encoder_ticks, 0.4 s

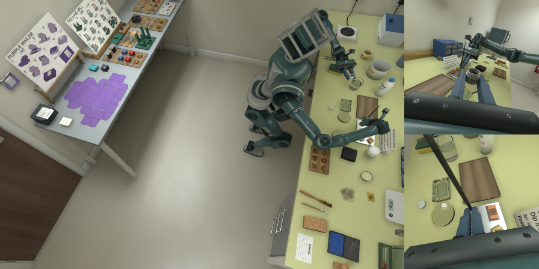R joints 72 41 -63 78 -69 77 122, 546 -134 883, 0 70 -72, 100 0 0, 5. L joints 86 75 -98 135 -137 -6 -143, 401 85 975, 43 -90 -6, -90 -43 0, 24. Torso joints 268. Base. Camera -57 -1132 2184, -22 42 -88, 94 32 -8
2872,2517,1329,2938,1262,2925,3432,5,3024,2897,928,3582,490,1981,420,24,268,0,0,2048

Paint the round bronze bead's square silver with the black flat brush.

2873,2515,1329,2929,1262,2929,3426,0,3024,2897,928,3582,490,1981,420,0,268,0,0,2048
